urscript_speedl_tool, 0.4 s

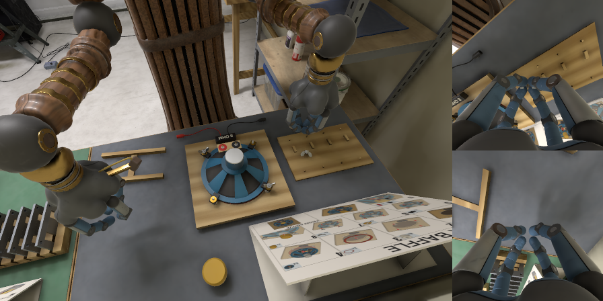R -297 518 174, -1 100 -1, -31 -2 -95, 17, tips 0 -18 179, 18 0 179, 0 18 179, -18 0 179. L 217 539 450, 1 100 0, 90 -1 43, 9, tips 0 14 179, 14 0 178, 0 -15 178, -16 0 178. Base. Camera 621, -3 83 56, 100 4 0

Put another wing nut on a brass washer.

speedl(in_tool([0.000, 0.000, 0.000, 0.00, 0.00, 0.00]), a=5) # right
rq_move(233) # right
set_thumb([0.000, 0.000, 0.000]) # right
set_index([0.000, 0.000, 0.000]) # right
set_middle([0.000, 0.000, 0.000]) # right
set_ring([0.000, 0.000, 0.000]) # right
speedl(in_tool([-0.006, -0.025, -0.131, 0.00, 0.00, 0.00]), a=5) # left
rq_move(255) # left
set_thumb([0.000, 0.000, 0.000]) # left
set_index([0.000, 0.000, 0.000]) # left
set_middle([0.000, 0.000, 0.000]) # left
set_ring([0.000, 0.000, 0.000]) # left
set_base([0.000, 0.000, 0.000])
